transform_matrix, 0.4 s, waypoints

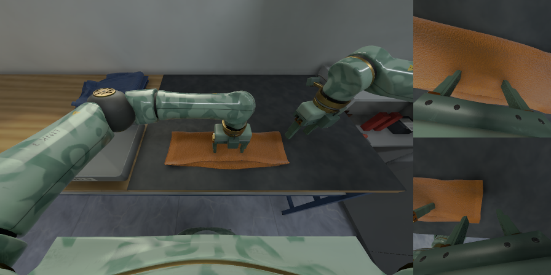R 436 -304 106, 0 4 -100, 27 -96 -4, 62. L 422 -82 22, 0 -1 -100, 0 -100 1, 90. Base. Head 0 55. Camera 158 -1 474, 57 0 -82, 0 -100 0
right matrix: 0.964 0.267 -0.004 0.436 0.267 -0.963 0.042 -0.304 0.007 -0.042 -0.999 0.106; gripper: 0.062
left matrix: 1.000 -0.002 -0.003 0.422 -0.002 -1.000 -0.010 -0.082 -0.003 0.010 -1.000 0.022; gripper: 0.090
base: 0.000 0.000 0.000
head: -0.001 0.959

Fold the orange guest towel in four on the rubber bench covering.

right matrix: 1.000 0.010 -0.002 0.436 0.010 -0.998 0.063 -0.294 -0.001 -0.063 -0.998 0.096
left matrix: 1.000 -0.001 -0.002 0.395 -0.001 -1.000 -0.011 -0.081 -0.002 0.011 -1.000 0.019
